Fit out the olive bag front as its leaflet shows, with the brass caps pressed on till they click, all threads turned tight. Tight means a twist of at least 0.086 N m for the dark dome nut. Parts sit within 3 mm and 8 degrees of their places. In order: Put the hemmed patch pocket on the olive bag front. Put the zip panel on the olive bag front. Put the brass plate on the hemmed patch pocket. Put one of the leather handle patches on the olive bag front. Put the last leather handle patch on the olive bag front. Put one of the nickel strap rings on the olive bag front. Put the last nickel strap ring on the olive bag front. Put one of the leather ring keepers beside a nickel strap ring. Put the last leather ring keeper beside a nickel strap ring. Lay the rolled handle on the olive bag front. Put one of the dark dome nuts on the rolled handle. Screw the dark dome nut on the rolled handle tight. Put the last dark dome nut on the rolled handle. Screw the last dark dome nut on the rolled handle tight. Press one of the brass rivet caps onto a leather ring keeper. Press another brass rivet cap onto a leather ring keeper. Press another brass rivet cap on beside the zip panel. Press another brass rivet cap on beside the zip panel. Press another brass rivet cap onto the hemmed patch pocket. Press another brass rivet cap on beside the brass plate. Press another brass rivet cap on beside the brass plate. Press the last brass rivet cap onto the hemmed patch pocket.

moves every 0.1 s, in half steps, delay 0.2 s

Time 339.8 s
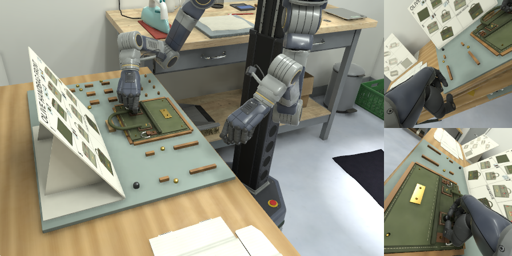C533 R458654507500600500508500400003t515534606i518560608m507545563r490542556l478542551e478638597 L538642447500600500587500549010t518471607i517435608m507457574r490460566l479461560e587646503

hold
R501498502500500500500t507516490r500501500
hold
R503500501
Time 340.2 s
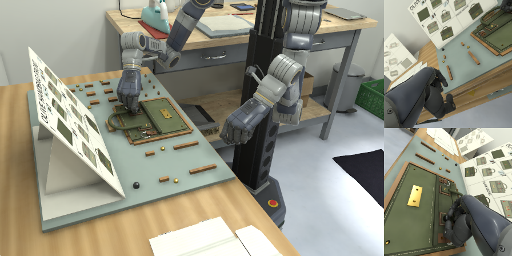C533 R458654507500600499499499400003t514534606i518560608m507545563r490542556l478542551e479638598 L538642447500600500587500549010t518471607i517435608m507457574r490460566l479461560e587646503

hold
Rt505516491i503486492
Rt502508496i501493497
Rt500499500i500499500
Rt500498500i500502500
Rt500496501i499503500
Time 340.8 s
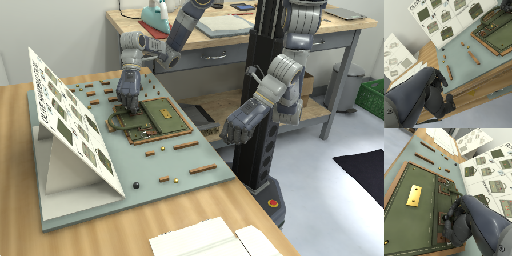C533 R457654507500600499498499400003t516534607i518559607m507545563r490543556l478542551e479638598 L538642447500600500587500549010t518471607i517435608m507457574r490460566l479461560e587646503

Rt500495501i499505500
hold
Rt501499499m500499503r500499502l500499502
Rt501500499i500501500m500498507r501497504l500499503
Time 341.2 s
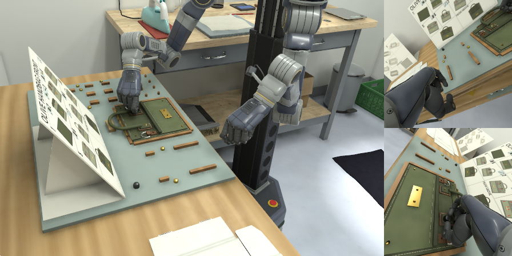C533 R458654507500600499498499400008t516530607i518562608m507545563r490543556l478542551e479638598 L538642447500600500587500549010t518471607i517435608m507457574r490460566l479461560e588646503

R503500501501484502500m500498507r500498506l501498506
R505500502501462502500t501500500m500499507r500499504l501499503
R504500500500448500500m500500505r500500502
R502500499500444500500r500500502l500500502
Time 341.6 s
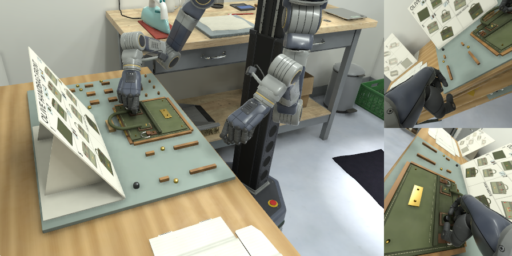C533 R458654507500600500503500400010t517529606i518565608m507543569r490540560l478540554e478638598 L538642447500600500587500549010t518471607i517435608m507457574r490460566l479461560e588646503

R502500499500444500500
R502498499500444500500m499500501r500500502
R503498501500444500500r500500502l500500502
R503498501499444498500r500500502
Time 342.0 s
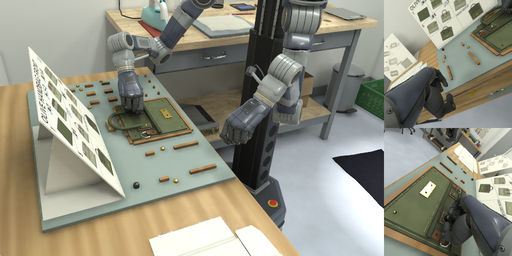C533 R458655507499600500539500408010t517529607i518565608m507543573r490540563l479540556e469632595 L538642447500600500587500549010t518471607i517435608m507457574r490460566l479461560e588646503

R500498500499458498500r500500502
R500498500500482500500
Rl501499501
hold
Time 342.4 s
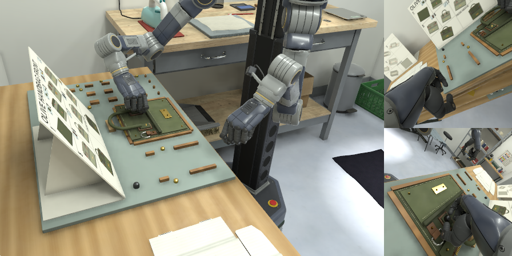C533 R458655507500600500575500434010t517529607i518565608m506543574r490540565l478540559e462626590 L538642447500600500587500549010t518471607i517435608m507457574r490460566l479461560e588646503

Rt500501500i500499500
Rt500505500i500495500
hold
Ri500495500
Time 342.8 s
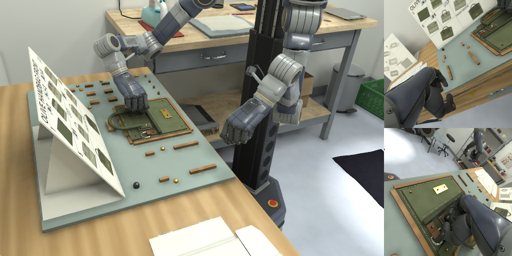C533 R459654507500600500576500435010t517529607i518565608m506543574r490540566l479539560e461626590 L538642447500600500587500549010t518471607i517435608m507457574r490460566l479461560e588646503

Rt500499500i500499500
Rt501504497i501493497m500501499r500500499l500500499
Rt502511493i503488492m501500497r500500497l500500497
Rt502516491i503484490l501500497
Rm500500497r500500497
R502500504500508500500t501517491i502483490m500500497r500500497l501501497
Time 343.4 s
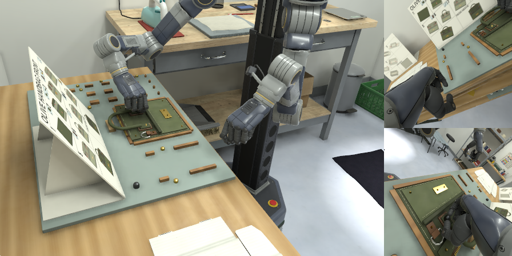C533 R459654507500600500576500435004t518533606i518560608m506543572r490540565l479539559e461626589 L538642447500600500587500549010t518471607i517435608m507457574r490460566l479461560e588646503

R502500504500522500500m500500497e509510515
R502500504500530500500t502516491m500500497r500500497
R501500502500532500500m500500497r500500497l500500498
R501500502500534500500
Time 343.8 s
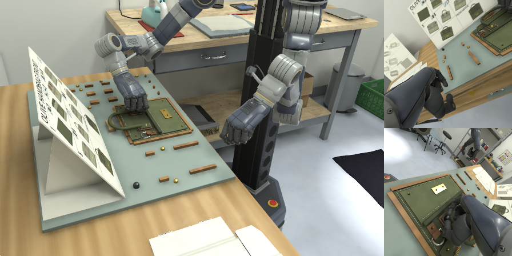C533 R459654507500600500570500429003t516534606i519560608m506543569r490540561l479540555e462627591 L538642447500600500587500549010t518471607i517435608m507457574r490460566l479461560e588646503

R501500502500534500500m500500497r500501497l500500498
R502502504500532500500
R502502504500532500500
R502500504500532500500t506517490m500501499r499501499l500501499
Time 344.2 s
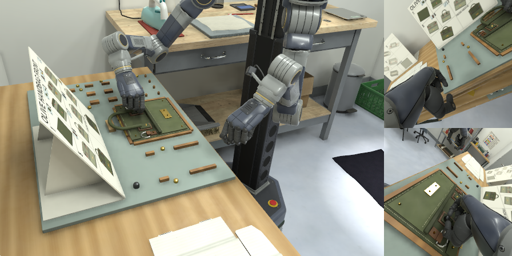C533 R458654507500600500550500414003t515533606i518559608m506543565r491540558l479540553e467631595 L538642447500600500587500549010t518471607i517435608m507457574r490460566l479461560e587646503

R502502504501532502500
R502502504501532502500
R504500505500532500500m500501499r500501499l500501499e524514509
R506500504500532500500
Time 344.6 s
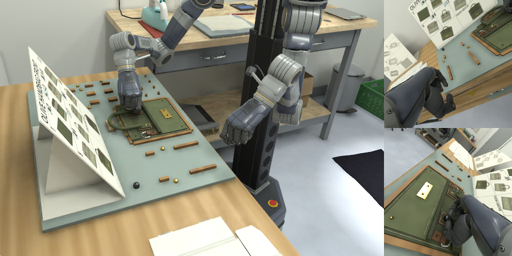C533 R458654507500600500528500404003t515534606i518559608m506544563r490541557l479541552e473635597 L538642447500600500587500549010t518471607i517435608m507457574r490460566l479461560e587646503

R506500504500532500500
R506500504500524500500
hold
hold
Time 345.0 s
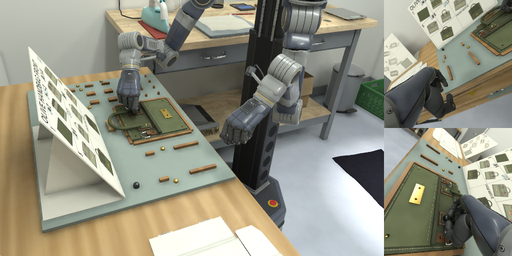C533 R457654507500600500503500400003t514534606i518559608m506545563r490542556l478542551e478638598 L538642447500600500587500549010t518471607i517435608m507457574r490460566l479461560e587646503

R501498502500500500500
hold
hold
hold
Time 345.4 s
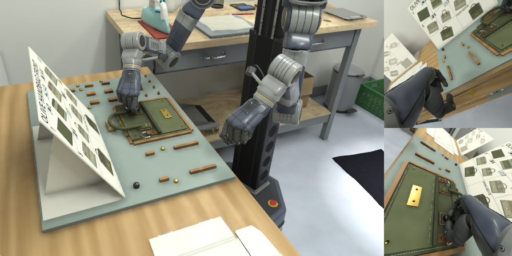C533 R457654507500600500498500400003t515534606i518559608m506545563r490542556l478542551e479638598 L538642447500600500587500549010t518471607i517435608m507457574r490460566l479461560e587646503

hold
R501498502
Rt507517490i503485491r500501500
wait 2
Rt504511494i502490494
Rt501503499i500497499
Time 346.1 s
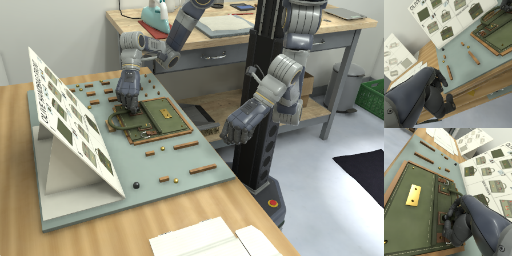C533 R457654507500600500498500400003t517534607i519559608m506545563r490543556l478542551e479638598 L538642447500600500587500549010t518471607i517435608m507457574r490460566l479461560e588646503

Rt499499500i499501500
Rt499497501i498502500
Rt500496500i499504500
R503500501t500494501i499506500m500500501r500499501l500500501
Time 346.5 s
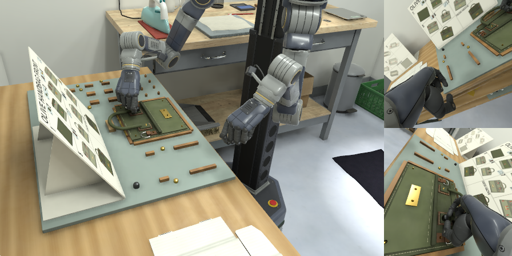C533 R457654507500600500498500400004t516534607i519559608m506545563r490543556l478542551e479638598 L538642447500600500587500549010t518471607i517435608m507457574r490460566l479461560e587646503

Rt500497500m500499505r500498503l500499503
Rt501498500m500499506r500497504l501497504
Rt501500499m500500506r500499506l501498505
Rm500500506l500499503
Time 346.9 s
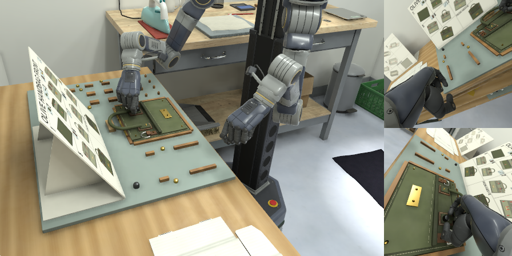C533 R457654507500600500498500400011t516528607i518565608m506544565r490541558l478541552e479638598 L538642447500600500587500549010t518471607i517435608m507457574r490460566l479461560e588646503

Rm500500505r500500503l500500502
Rm500499504r500500502l500500502
Rr500500502
Rr500500502 L497500499500498500500t499503500i500497500
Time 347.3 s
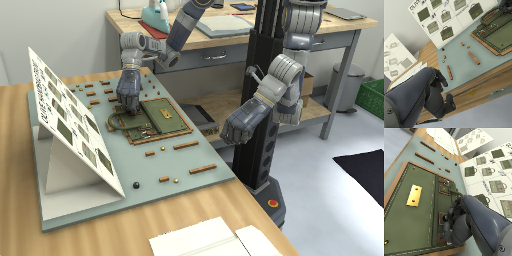C533 R457654507500600500498500400011t517528606i518566608m506544573r490540563l478539556e479638598 L538642447500600500587500549010t518471607i517435608m507457574r490460566l479461560e588646503

R505496502r500500502l500500502 L483502492500492500500
R508490503 L461504483500484500500
R506482504 L434508471500472500500
R502476508500502500500 L413512461500462500500
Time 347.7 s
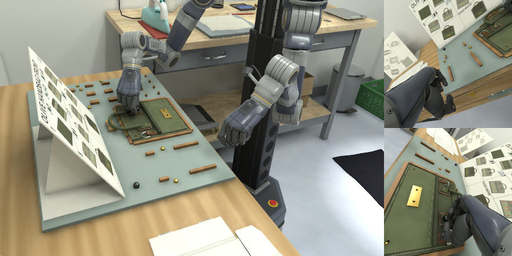C533 R457654507500600500498500400011t517529606i518566608m506543574r490540565l478539558e479638598 L536642446500600500586500552013t517473607i517433608m507457574r490460566l479461560e587646502

R494476525500510500500 L402514455498458501500
R487478548500518500500 L398514452498456501500
R481480573500526500500 L397514453498454501500
R473482590500532500500 L397514453498454501500
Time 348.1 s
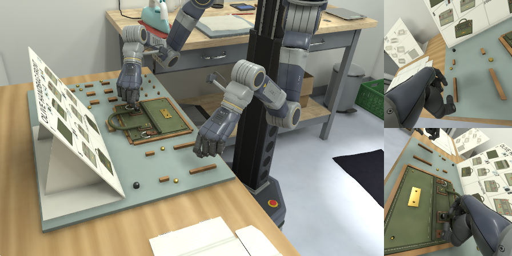C533 R457649511499600500493500400011t517529606i518566608m506543574r490540566l478539559e478638598 L515645436500600501566499575014t517474607i517432608m507457574r490460566l479461560e582643494

R472482597502534499500 L396514451498454501500
R472484597502534499500 L398514450498454501500
R473486594502534499500e543510513 L402514455498456501500
R477486583502530499500 L413510461498462501500
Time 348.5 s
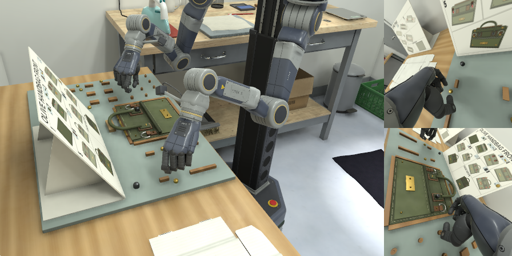C533 R451645531500600500469499405011t517528606i518566608m506543574r490540566l478539559e490642604 L492649425500600501537499593014t517474607i517432608m507457574r490460566l479461560e567635482

R485488562502522499500 L437506470497472503500
R492494539502514499500 L463504482497482503500
R498496519 L485502492498492501500
hold
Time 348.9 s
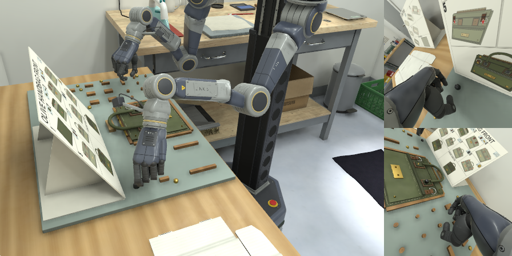C533 R446642547500600500451500413011t517528606i518566608m506543574r490540566l478539559e499644605 L475651417500600500512500599014t517474607i517432608m507457574r490460566l479461560e549622476

hold
R502500499
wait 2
L503498501
R502500499
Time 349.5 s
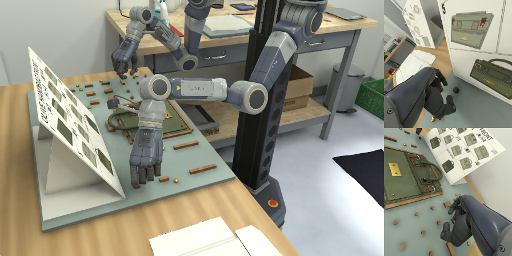C533 R446642548500600500449500414011t517528606i518566608m506543574r490540566l478539559e499644605 L474651416500600500510500599014t517474607i517432608m507457574r490460566l479461560e547620476

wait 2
R503498501 L498504501
L494510501
L490516502
L490518502
L494518501
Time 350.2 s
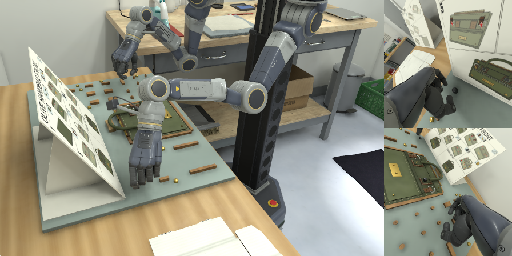C533 R446642548500600500449500414011t517528606i518566608m506543574r490540566l478539559e499644605 L473653416500600500510500599014t517474607i517432608m507457574r490460566l479461560e546619476

L498516501
L501512502
L503508501
L503504501
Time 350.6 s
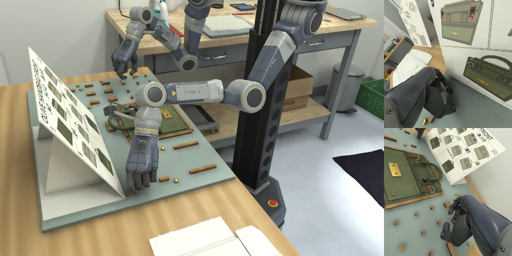C533 R446642548500600500449500414011t517528606i518566608m506543574r490540566l478539559e499644605 L471657416500600500510500599014t517474607i517432608m507457574r490460566l479461560e545619477

hold
hold
Lt500495500i500504500
Li500505500
Li500505500
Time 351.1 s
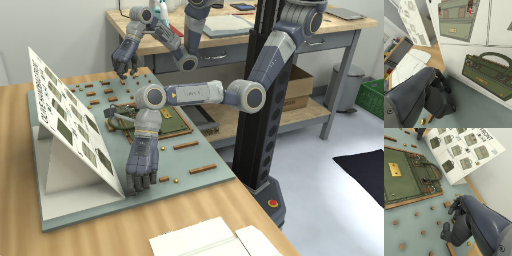C533 R446642548500600500449500414011t517528606i518566608m506543574r490540566l478539559e499644605 L471658417500600500510500599014t517474607i517432608m507457574r490460566l479461560e545619477

Li501505500
Li501505500
Lt501499500i501505500
Li500501500
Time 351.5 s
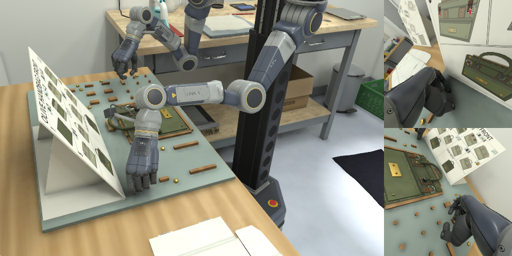C533 R446642548500600500449500414011t517528606i518566608m506543574r490540566l478539559e499644605 L471658417500600500510500599007t517469607i518437608m507457574r490460566l479461560e545619477

Lt501498498i500502498m500500499r500500499l500500499
Lt500495497i500505497m500500497r500500497l501500497
Lt500494496i501507496
Lm500500497r500500497l501499497
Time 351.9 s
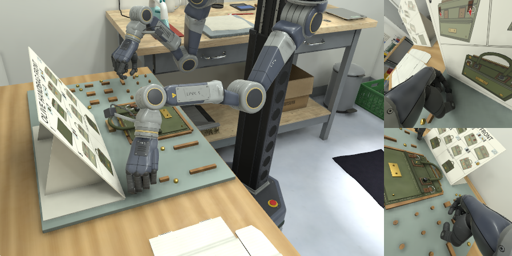C533 R446642548500600500449500414011t517528606i518566608m506543574r490540566l478539559e499644605 L471658417500600500510500599005t518469607i518440608m507457574r490460566l479461560e545619477

Lt500493497i501508497m500500497r500500497l501500497
Lm500500497r500500497
Lm500500497r500500497l500500498
Lm500500497r500500497l500500498
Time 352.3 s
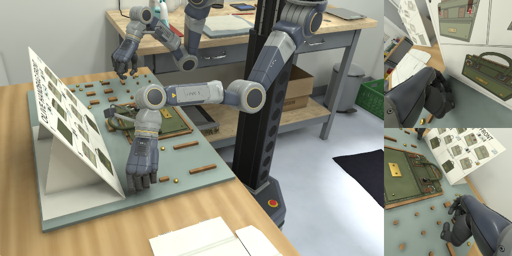C533 R446642548500600500449500414011t517528606i518566608m506543574r490540566l478539559e499644605 L471658417500600500510500599004t518467606i518440607m507457570r490460563l479461556e545619477

hold
L503494501i502508496m500500497r500499497l500499498
L503488501
L502478499
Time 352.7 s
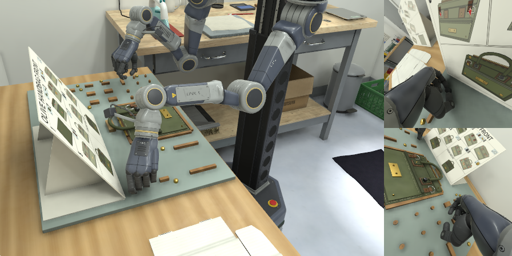C533 R446642548500600500449500414011t517528606i518566608m506543574r490540566l478539559e499644605 L471658417500600500510500599004t517467606i518440608m507457567r491460559l479461553e545619477

L503472501m500499498r499499499l500499499
L502470504500502500500
L502470510500510500500
L500476524500526500500m500499499r500498499l500499499e520514495
